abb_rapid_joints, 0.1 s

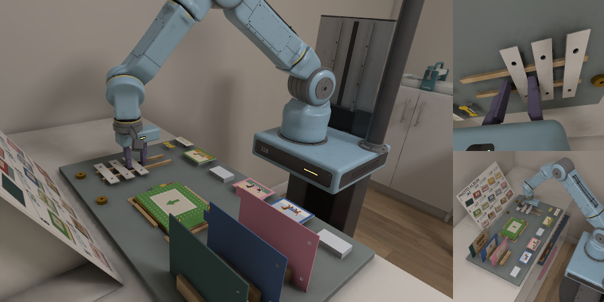R joints 14 48 1 93 -13 45 65, 604 -131 37, 0 0 -100, 100 0 0, 30. Torso joints 504. Base. Camera 902 558 410, -61 -67 -41, -76 65 6
MoveAbsJ [14.3,48.0,1.0,93.4,-12.8,45.0,65.3], vmax, fine, tool0;
g_MoveTo 30.0;
Set_torso [504.4];
Set_base [0.0,0.0,0.0];

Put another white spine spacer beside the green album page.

MoveAbsJ [13.9,48.2,0.7,93.0,-13.1,45.7,65.3], vmax, fine, tool0;
g_MoveTo 15.0;
